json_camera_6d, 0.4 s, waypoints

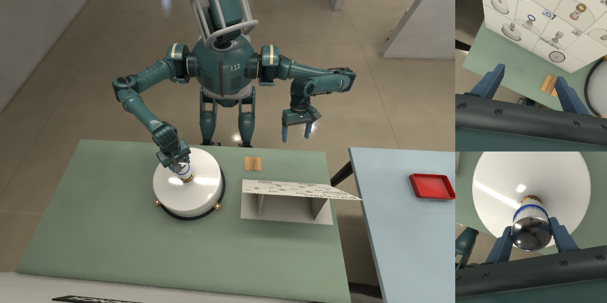R -192 52 832, 4 49 87, -82 51 -25, 58. L 274 -58 832, 9 79 61, -98 17 -8, 83. Base. Camera 1736, -3 -48 -87
{"right": {"position": [-0.192, 0.052, 0.832], "rotation": [0.565, 0.711, -0.419, -0.825, 0.508, -0.249], "gripper": 0.058}, "left": {"position": [0.274, -0.058, 0.832], "rotation": [0.167, 0.591, -0.790, -0.982, 0.172, -0.079], "gripper": 0.083}, "base": [0.000, 0.000, 0.000]}

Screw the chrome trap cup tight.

{"right": {"position": [-0.192, 0.051, 0.834], "rotation": [-0.286, 0.840, -0.462, -0.958, -0.234, 0.167], "gripper": 0.048}, "left": {"position": [0.274, -0.059, 0.832], "rotation": [0.167, 0.590, -0.790, -0.982, 0.172, -0.079], "gripper": 0.083}, "base": [0.000, 0.000, 0.000]}
